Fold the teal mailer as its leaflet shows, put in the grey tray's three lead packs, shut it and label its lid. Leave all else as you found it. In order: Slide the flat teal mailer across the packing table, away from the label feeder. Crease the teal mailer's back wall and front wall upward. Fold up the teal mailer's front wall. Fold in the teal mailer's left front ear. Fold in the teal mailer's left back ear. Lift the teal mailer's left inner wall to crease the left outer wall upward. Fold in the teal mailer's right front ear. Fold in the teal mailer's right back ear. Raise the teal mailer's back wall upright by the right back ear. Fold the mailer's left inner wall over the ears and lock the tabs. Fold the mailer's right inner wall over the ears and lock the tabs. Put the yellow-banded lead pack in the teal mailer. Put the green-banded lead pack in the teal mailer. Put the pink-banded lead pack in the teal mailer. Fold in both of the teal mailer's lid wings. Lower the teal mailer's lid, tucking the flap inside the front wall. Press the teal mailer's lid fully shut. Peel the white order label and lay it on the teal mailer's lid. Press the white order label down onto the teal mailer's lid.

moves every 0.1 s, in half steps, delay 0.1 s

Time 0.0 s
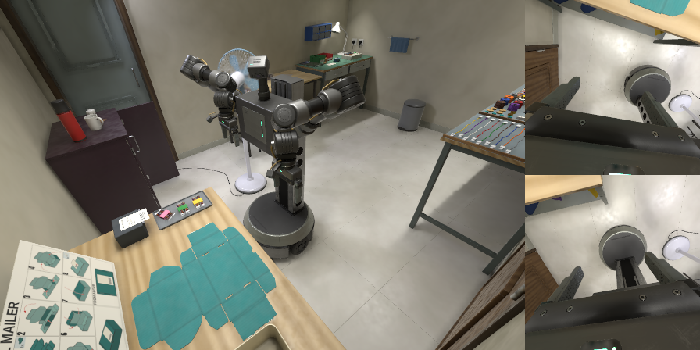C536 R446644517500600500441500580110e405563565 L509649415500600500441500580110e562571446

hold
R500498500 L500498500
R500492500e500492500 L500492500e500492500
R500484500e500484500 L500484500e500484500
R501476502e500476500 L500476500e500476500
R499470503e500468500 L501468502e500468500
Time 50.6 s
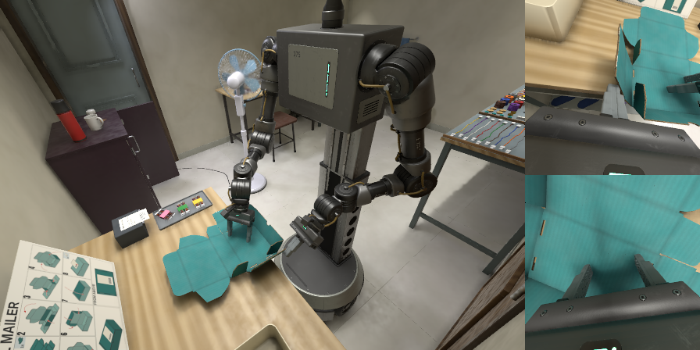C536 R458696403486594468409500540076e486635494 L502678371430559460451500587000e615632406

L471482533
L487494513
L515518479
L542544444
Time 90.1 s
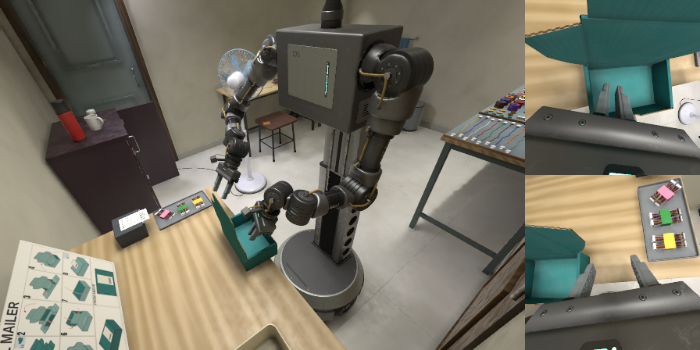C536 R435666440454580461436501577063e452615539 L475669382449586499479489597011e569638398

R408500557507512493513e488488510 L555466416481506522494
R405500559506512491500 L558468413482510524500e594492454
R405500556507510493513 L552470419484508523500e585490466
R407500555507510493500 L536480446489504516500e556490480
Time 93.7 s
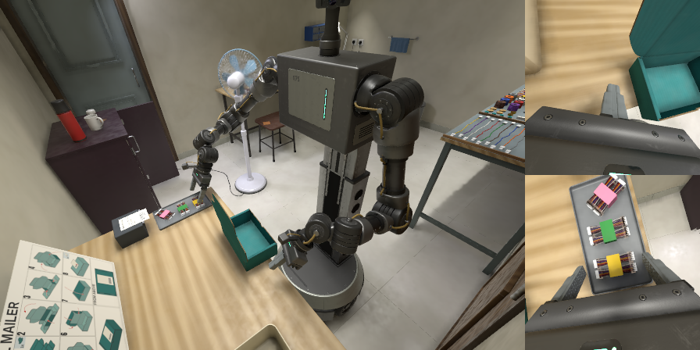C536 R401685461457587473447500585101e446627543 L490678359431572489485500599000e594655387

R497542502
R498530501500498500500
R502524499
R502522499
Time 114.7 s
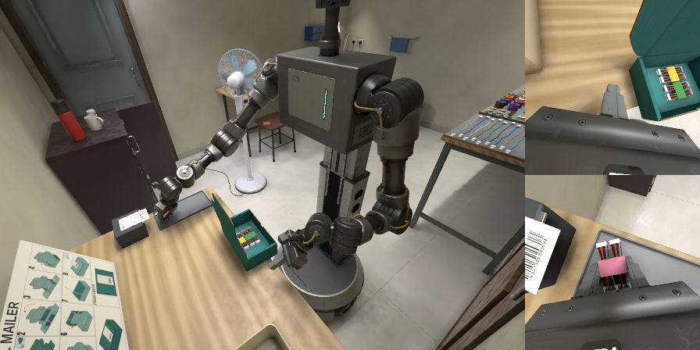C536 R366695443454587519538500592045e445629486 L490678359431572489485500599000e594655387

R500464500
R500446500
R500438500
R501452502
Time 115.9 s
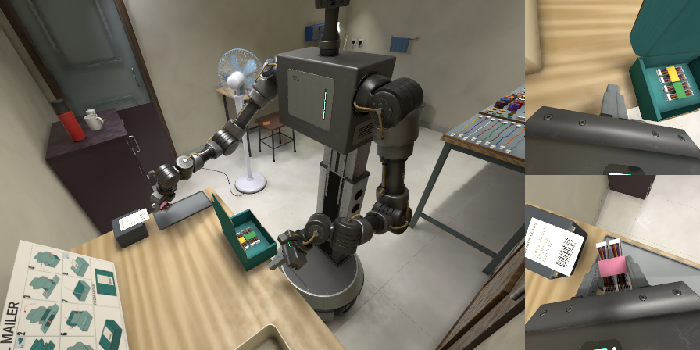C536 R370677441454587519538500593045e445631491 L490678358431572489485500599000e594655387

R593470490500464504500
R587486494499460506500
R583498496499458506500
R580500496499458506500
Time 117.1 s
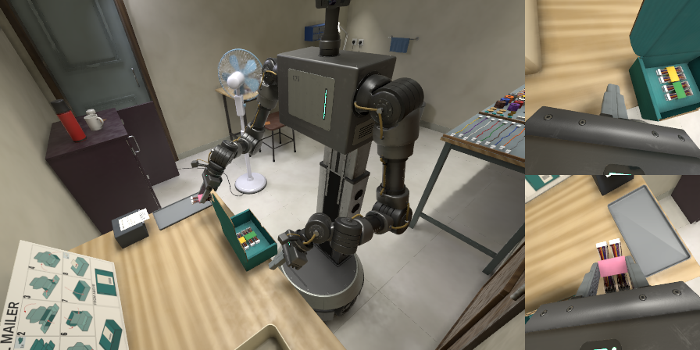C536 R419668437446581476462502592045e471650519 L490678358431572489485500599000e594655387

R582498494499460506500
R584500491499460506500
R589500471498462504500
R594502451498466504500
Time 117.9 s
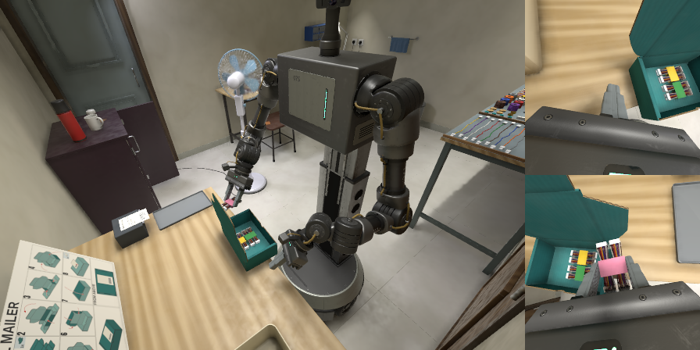C536 R451668424457577453426499567045e468648522 L490678359431572489485500599000e594655386

R565516398502504496500 L502500499
R557522408504510495500
R538538430508520490500 L501498502
R513552458508530487500
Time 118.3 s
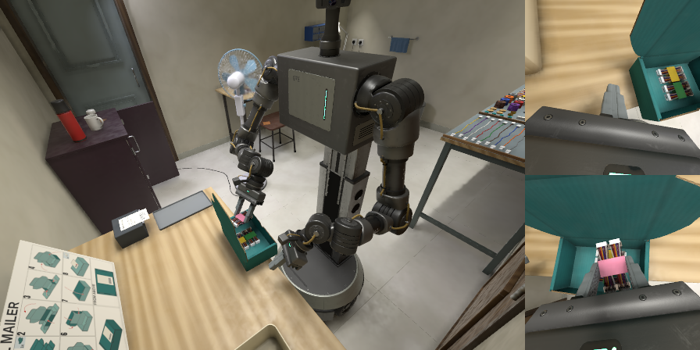C536 R464671405457579456428500569045e460644499 L490678358431572489485500599000e594655387

R500562481511536484500 L500500500
R495560492512534485500
R496558498508524490500
R497554499
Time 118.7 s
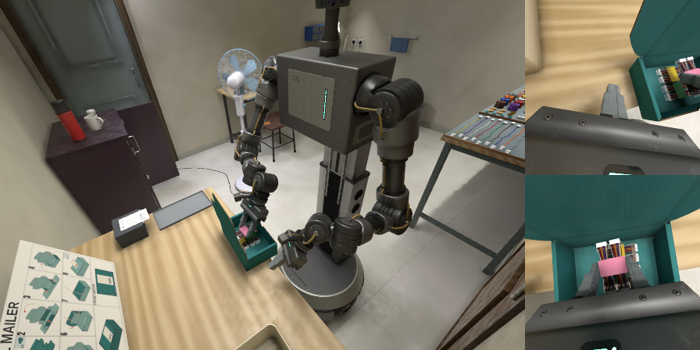C536 R465682399457585471444500583045e468646488 L490678358431572489485500599000e594655386

R496542500
R498530501500500500513
R498516501
hold
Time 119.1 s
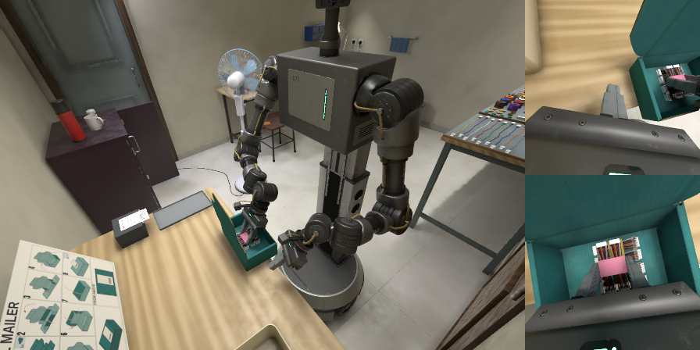C536 R465691398457586474449500586045e466645487 L490678358431572489485500599000e594655386

hold
hold
hold
R501496502 L500496500
R501484502e502484499 L500484500e499484498
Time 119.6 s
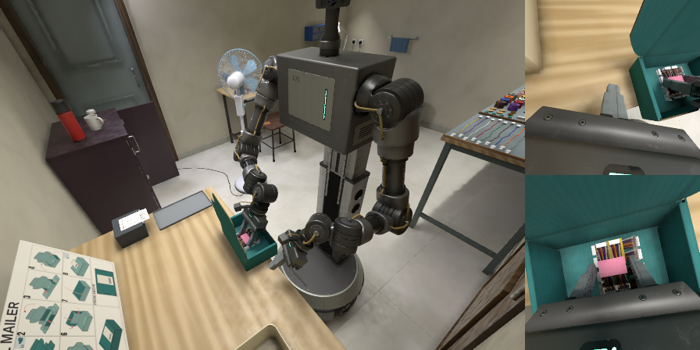C536 R464692399457586474449500586058e466645487 L490678358431572489485500599000e594655386

R502466499e502468499 L500466500e499466498
R499450498e503456498 L500450500e497454495
R500444500e506458501 L501444502e495452489
R500450500e503458501 L500450500e497454492
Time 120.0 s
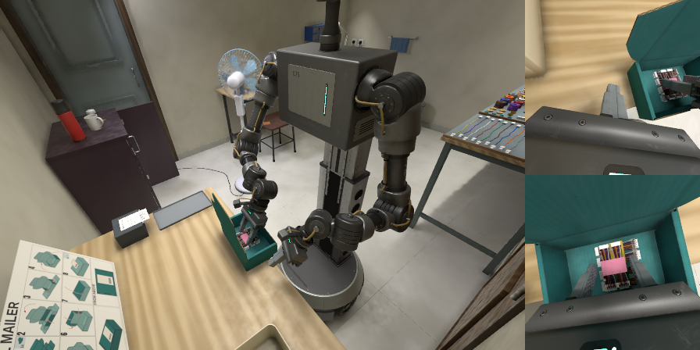C536 R465686398457587474449500586058e467640486 L490673358431572489485500599000e594650386

R500454500e503456501 L500456500e498456497
R500458500e500456500 L500460500e500456500
R500460500e500454500 L500460500e499456503
R501472502e497454499 L500472500e501458513
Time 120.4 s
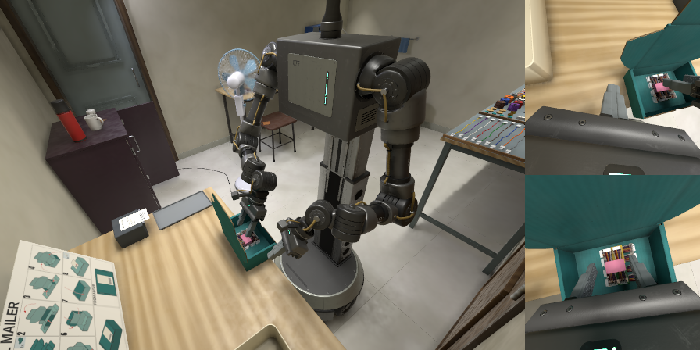C536 R465676398457587475449500586058e467632486 L490663358431572489485500599000e593642385

hold
hold
R500502500 L500500500500500500500
L500498500
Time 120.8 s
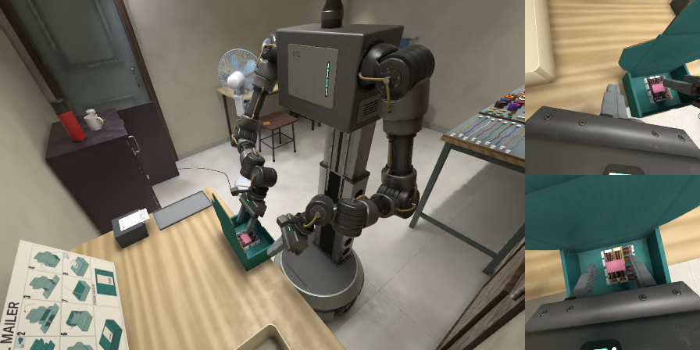C536 R465673399457586475449500586058e466626486 L490660359431572489485500599000e594636386

hold
R498498501499498498503 L498498501500500500527
R483482521493490497500 L484488505494504499500
R460462545485478495505 L465474513488508496540
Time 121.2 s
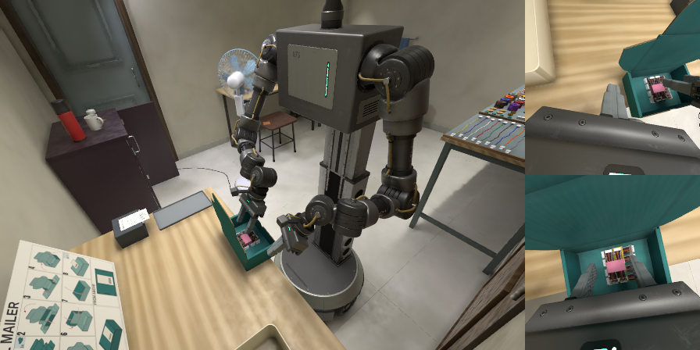C536 R465673398457587474448500586058e466626487 L490660358431572489485500599000e594637386

R446450556480472494500 L453466516485510495540
R448450555478472492500e540530603 L454466518488508496528
R450450551480474494500e572534575 L457474514492508498525
R446446556478472500500e573530558 L454490510498506501500
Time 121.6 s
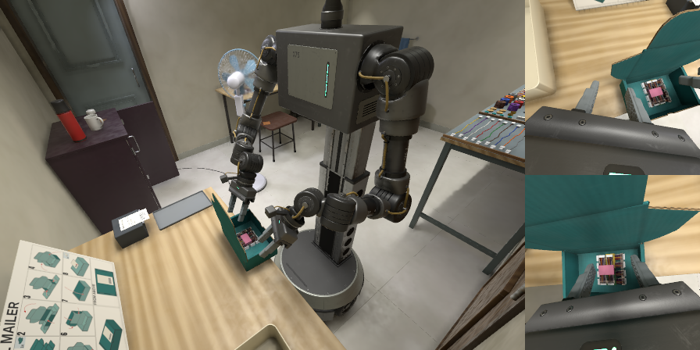C536 R456665407466584458436512576063e469630505 L483654361433573487490508599054e585637383

R442444561478472507505e537514557 L448512508506504506500
R439448561480472517500e495496573 L436536508515504509500
R444462546485476521500e484488575 L436546508519502511500
R454494513492484524500 L457532507
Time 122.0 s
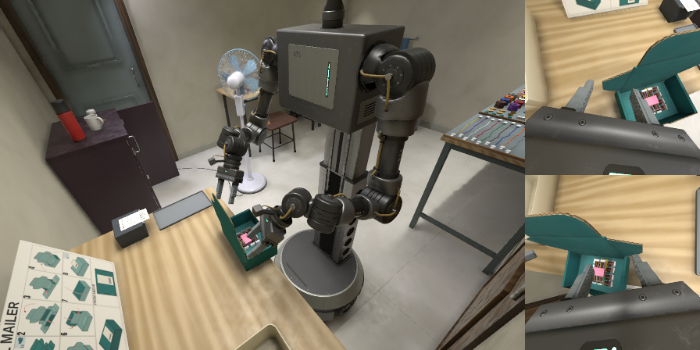C536 R446655418473576441422519560068e477633517 L473656363430571492493505600066e578637384

R465522480499492524500 L485512503505500504503
R478540459504498524500 L503500498
R484538460504502521484 L506500494501498502487
R489526479503510512500 L502500496501492502500
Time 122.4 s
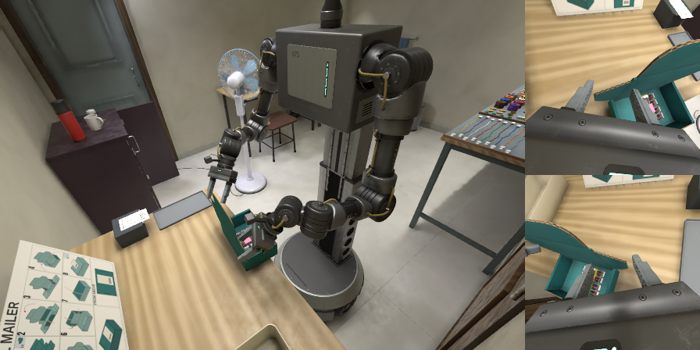C536 R438656417467570437415507553068e480634522 L467660364428569496494499600069e576637385

R493512497503518505500 L500500500500484500500
R502502506501526502500 L502498503498474501500
R508500505501532502500 L508498505497468499500
R513500501500534500500 L510498508498466501500
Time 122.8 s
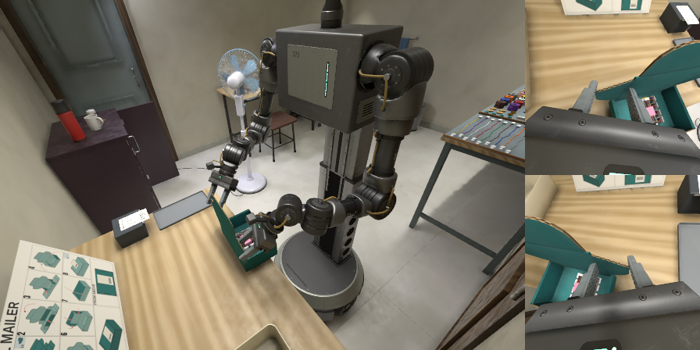C536 R436660415457569442421501561052e483635521 L467660363428569489484499599053e578638390

R517502501502534499487e492502443 L512500511500466500487
R525502503502530499500e500504433 L516502518500468500500
R537502505500524500471e518506431 L521502529500472500470
R547504498498518501500e548512438 L519502540498476501500
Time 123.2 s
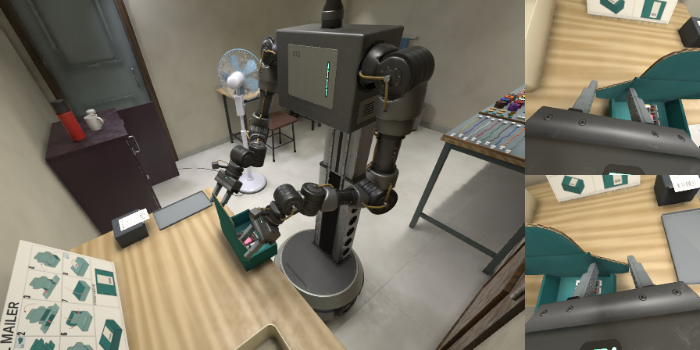C536 R438660417444569453436500577049e481635512 L470659364433569473462500593052e581638395

R548508493497516502474e575516447 L514508543498478504471
R541510490495514508500e589514464 L509510540494480509500e492500546
R533510488493512512500e584510479 L507512533493482512500
R522508493494510509500 L504508521494490509497
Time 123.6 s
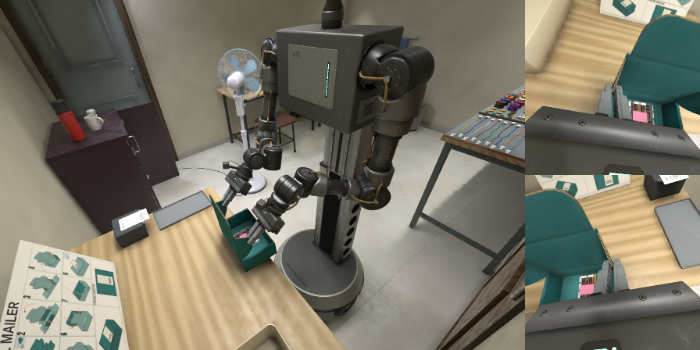C536 R447660416438566458445500583005e493637503 L473660372435566462449500586005e579639402

L500504512498496504500
L498502501500500500505
R500500496500500500495
L498502501500500500495
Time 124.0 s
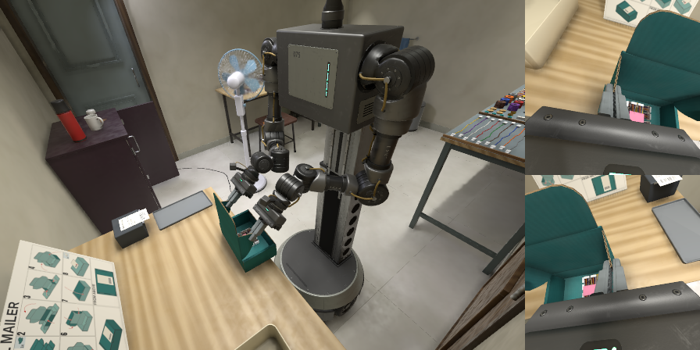C536 R449661416433562460449501586004e500638501 L474661374435562457445500583005e580639405

L500500500
hold
R500500500
hold
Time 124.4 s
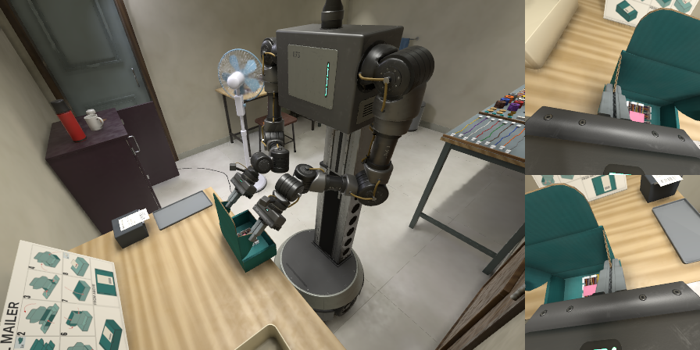C536 R449661415433562460449500586002e500638501 L474661374435562457445500583002e580639405

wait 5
L500498500
hold
hold
R498502501499500503500 L500500500499498503500
R490506499493500512500e505502523 L491506501493496512500
R480512499485502524500e511502538 L482510502485494524500
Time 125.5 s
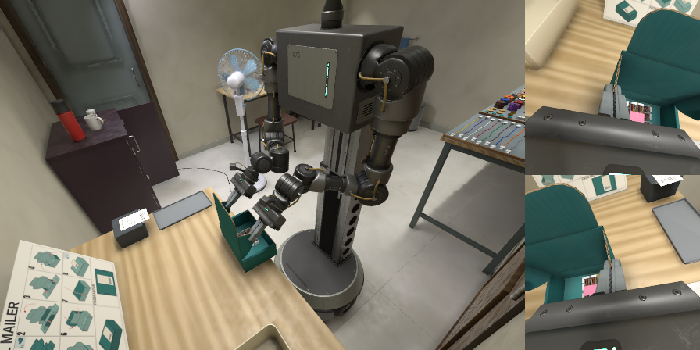C536 R449661415433562459448500586002e500638501 L474661374435562457445500583002e580639405

R473518499477502531500e504502543 L476514504480492532500
R472520497477502534500 L476518504478492533500
R476524499477500534500 L481520503478494533500
R484524501477500534500 L486522504478496533500
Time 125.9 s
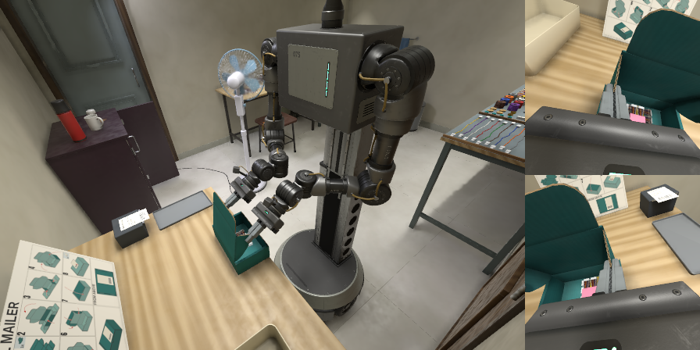C536 R445664415423544454449501586002e500639508 L470663374427544447441499581002e582639406

R492526503477500534500 L494522506478498533500
R498526504477502531500 L499522506478498533500
R499528506477500531500 L500522504478500533500
R498528504477500531500 L498524504477500531500
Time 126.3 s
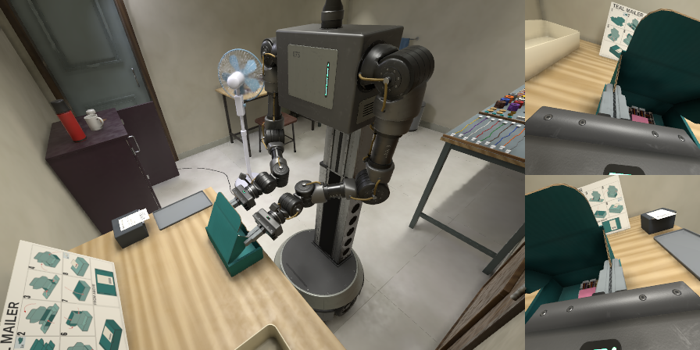C536 R442669415416518449449503586002e501639509 L468668375421518441440497580002e582639407

R495530503478502533500 L497526502478500533500
R494528502479502530500 L497526502481500529500
R498520501487500520500 L499516503489500519500
L499508503
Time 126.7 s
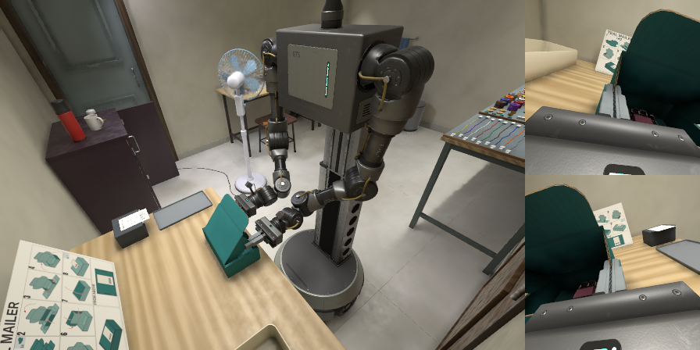C536 R442674416415491448448505585002e506638497 L467673376420491441441496581002e572638412

hold
hold
hold
hold
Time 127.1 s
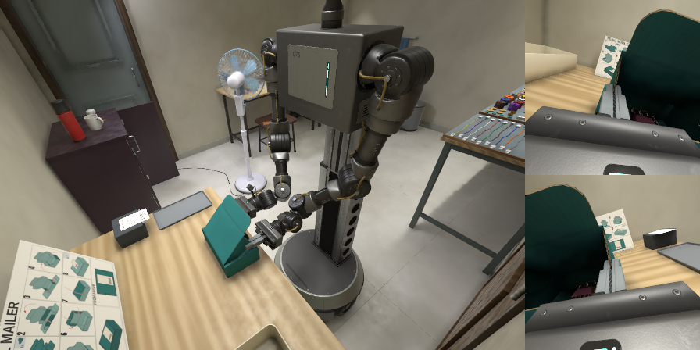C536 R442675416415487448447505585002e507637492 L467673376421487441441495580002e569637413

hold
L499502503
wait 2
R500500500502500499513
hold
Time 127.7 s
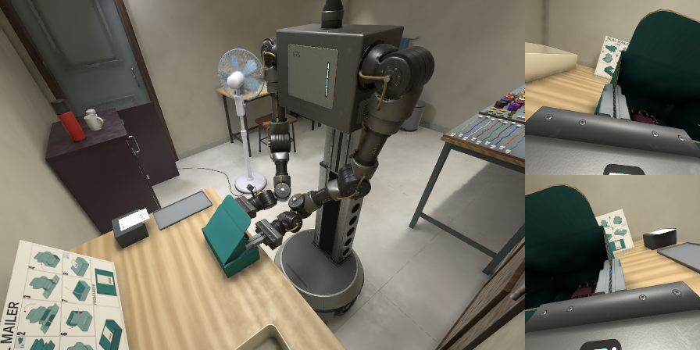C536 R442675416415487448447505585002e507637492 L468674376421487440440495580002e568637414

hold
R500500500 L500500500498500501500
R515496512503496498500
R546492534511486495500
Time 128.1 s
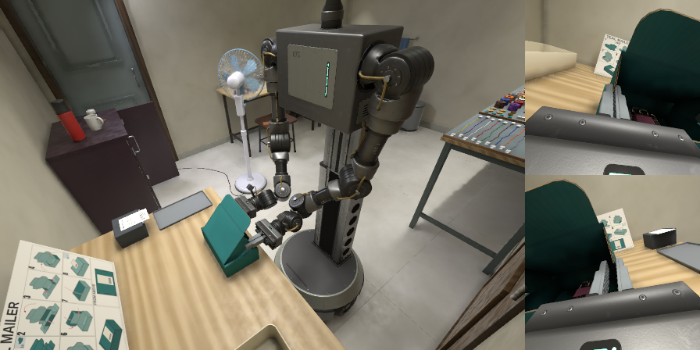C536 R442675416415488448447504585015e507637493 L467674377420488441441495581002e569637413

R564484551517476494500e465508652
R557472551518468491500
R537460543518464491500
R523450532518460491500
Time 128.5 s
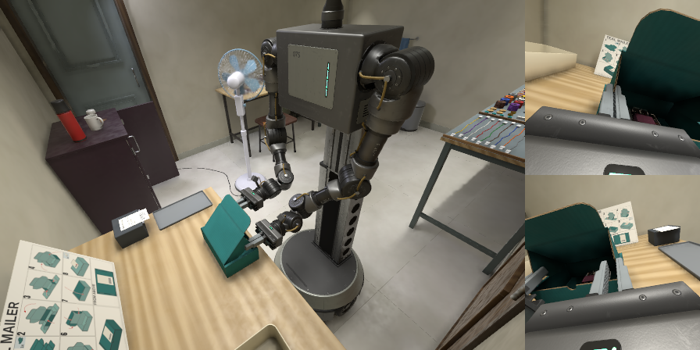C536 R451672424423496437437499577015e501638517 L467674377420487441441495581002e569637414

R517444520517460494505
R513436508518460495500
R508432502520462501509
R506430498524464504500
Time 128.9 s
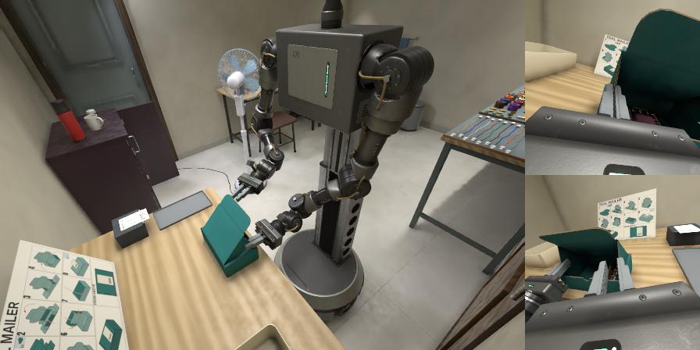C536 R455662428442509419419495558020e484631539 L467674377420487441441495581002e569637414

R506434494526466507500
R505438492528468510500e412444526
R502446492529472512506e419448514
R502454489530474514500e426452503
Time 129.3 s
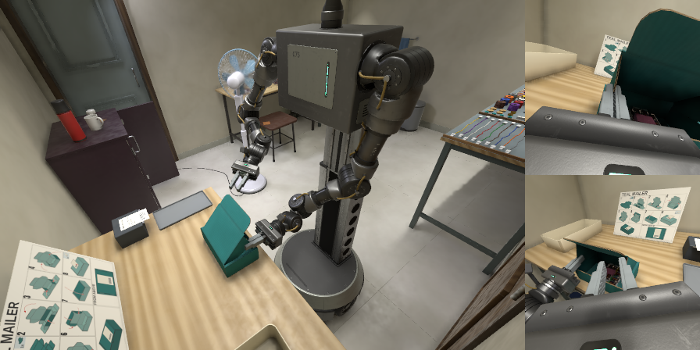C536 R457649428461522411408483536024e466620548 L467674377420487441441495581002e569637414

R502462484533476514504
R500472478533476514500
R496482472535478513505
R494488466535478513500
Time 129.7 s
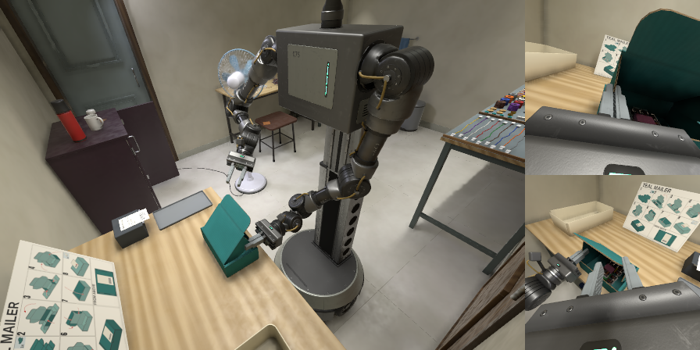C536 R457641425472539412406469516034e453612546 L467674377420487441441495581002e569637414

R494494461536478515505
R494500458536480515500
R493504457538480514506
R495506456536482512500
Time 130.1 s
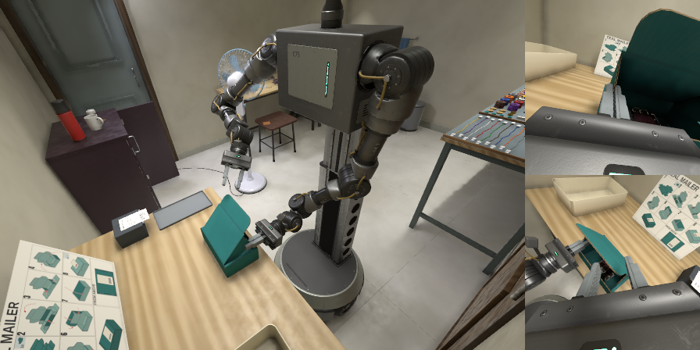C536 R456640418480556420409458494044e438604534 L467674377420487441441495581002e569637414

R492508458539482513505
R492508458539482513500
R489506457541482512506e460406335
R492508458541482512500e483416344
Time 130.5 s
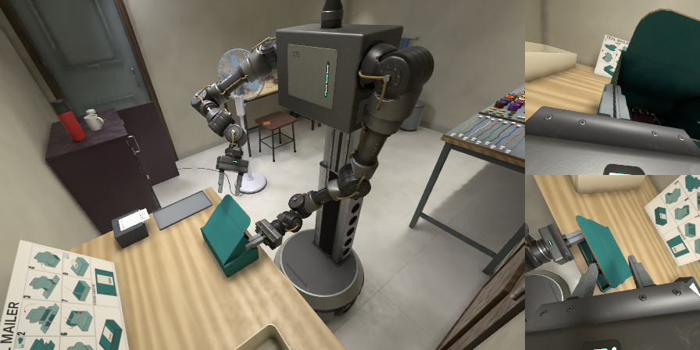C536 R455641409483572433415454473055e424588508 L467674377420487441441495581002e569637414

R492514462538484511500
R497526473532490508500
R502536489520494506500
R511536502
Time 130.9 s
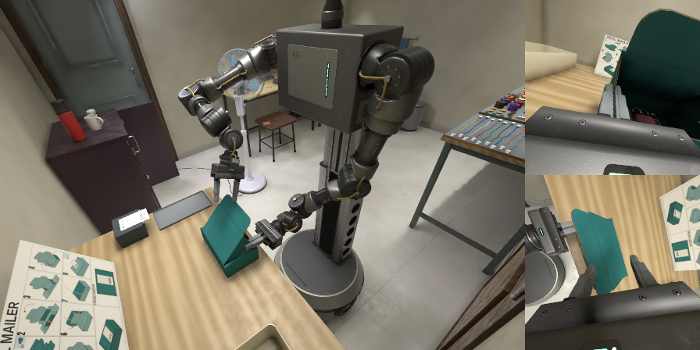C536 R453643402483585450422457454061e423576483 L467674376420487441441495581002e569637414

R514536510
R514536510
R512540507
R508542502
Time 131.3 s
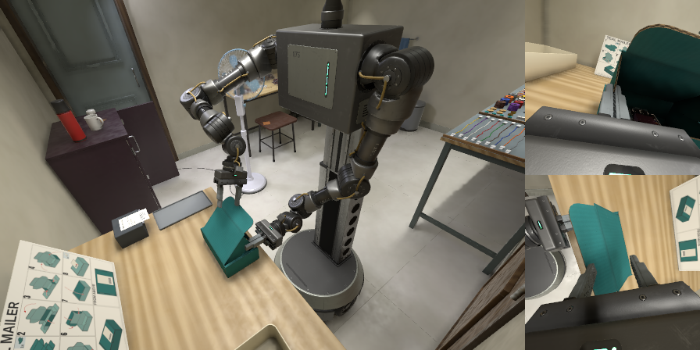C536 R455649403482586453423458451061e425580481 L467674376421487441441496580002e568637414

R502542499 L500498500
R498540497500500500500
R492538495500500500497
R487536492
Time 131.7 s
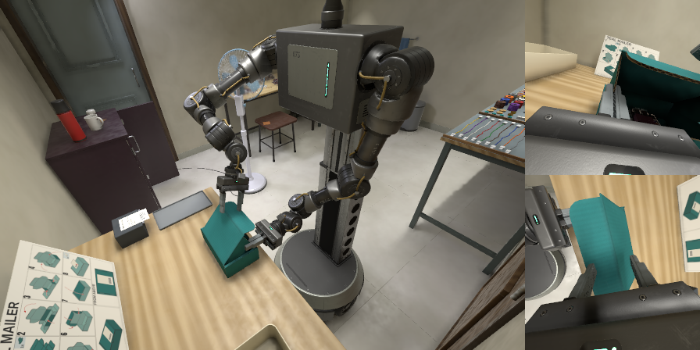C536 R455657403482587454423458451061e427585483 L467674376421487441441496580002e568637414

R481532489e503510505
R477530486
R479522485
R485514491
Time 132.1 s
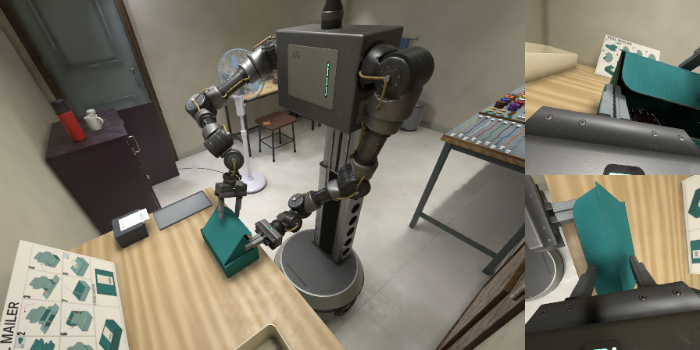C536 R452662401483587454423459451058e427587483 L467674376421488440440496580002e568638414

hold
R498504501
hold
R500502500498500501497
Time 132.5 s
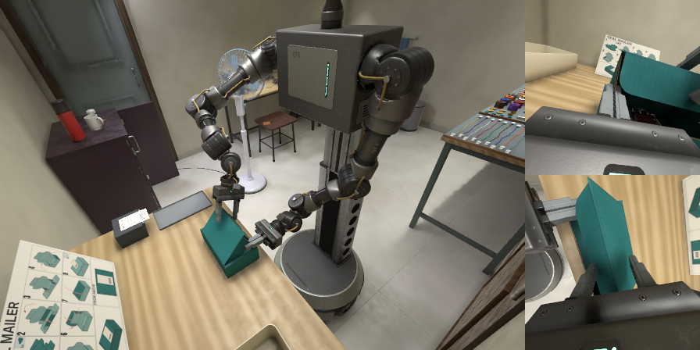C536 R450664400483587454423459451058e428587484 L467674376421488440440496580002e568638414

R500504500498500501477
R499510503498496501500
R496514505498492501500
hold
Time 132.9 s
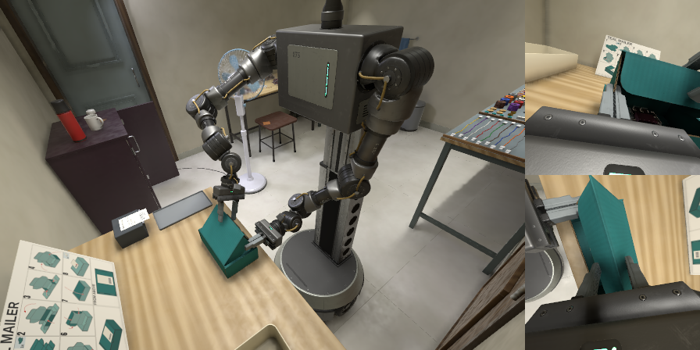C536 R450665400482587453424458450038e428588484 L467674376421488440440496580002e568638414

hold
hold
R499508503502500499497 L500496500502502503513
hold
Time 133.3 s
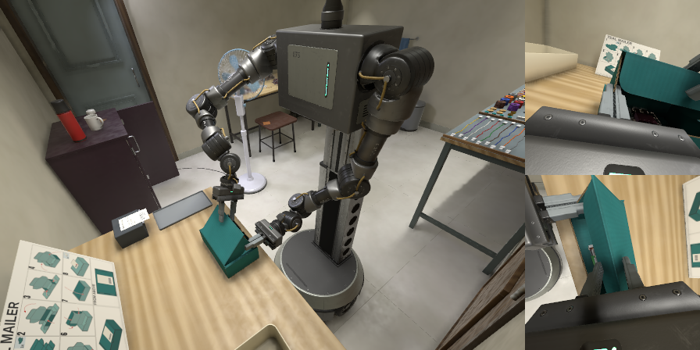C536 R450665400484586452426457449036e427588486 L467674376421488440440497580002e568637414

hold
hold
L499500503
L502504503
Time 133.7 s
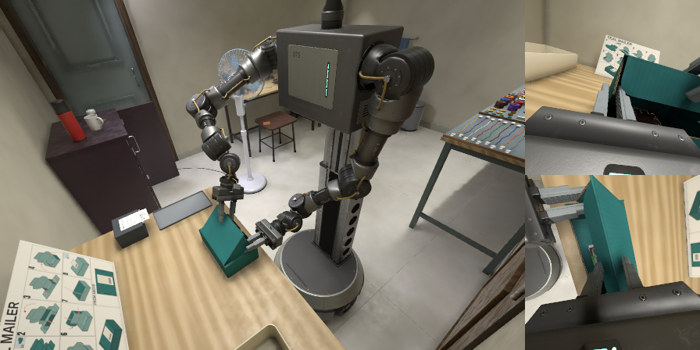C536 R450665400483586453426457449034e427588486 L468674376421487440440496580014e569638414

L509506506
L521506515
L535504525501502497500
L546498530504506483500
